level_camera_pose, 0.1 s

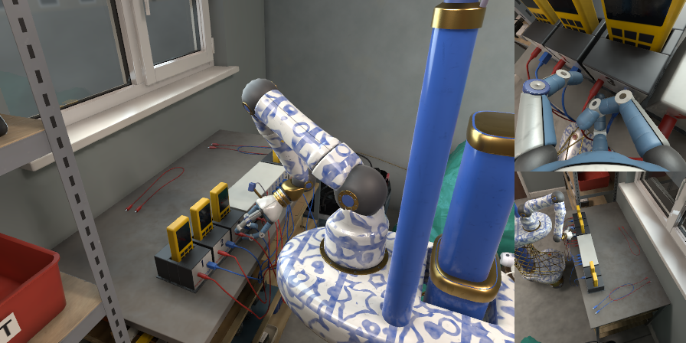R -74 690 910, -79 55 -25, 20 64 74, 36, tips 0 -38 142, -18 -10 95, -17 9 146. Base. Camera 1501, -2 47 88, 100 4 0
R482673478421555475520564574036t500500500i500500500m500500500 B500500500

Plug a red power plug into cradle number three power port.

R482672478421555474520564574035i500500501m501500500
